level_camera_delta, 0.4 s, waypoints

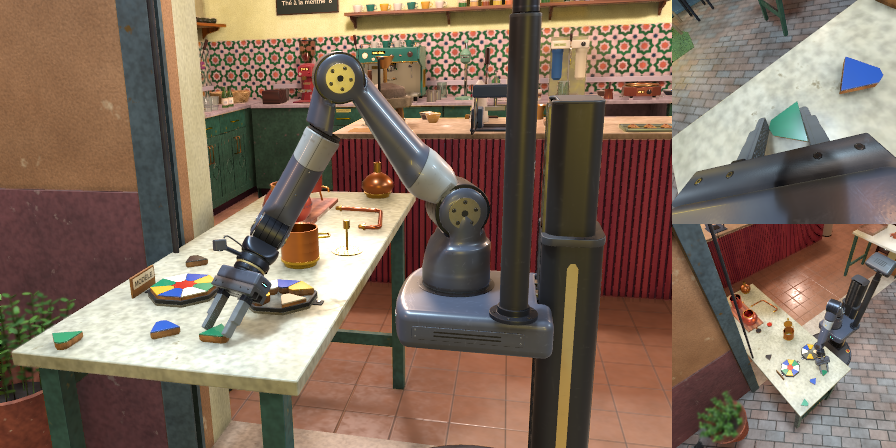R -245 510 1132, -44 70 -57, -79 1 62, 47. Base. Camera 1337, -1 26 96, 100 3 0

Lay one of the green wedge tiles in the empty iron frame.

R506462520499495504497
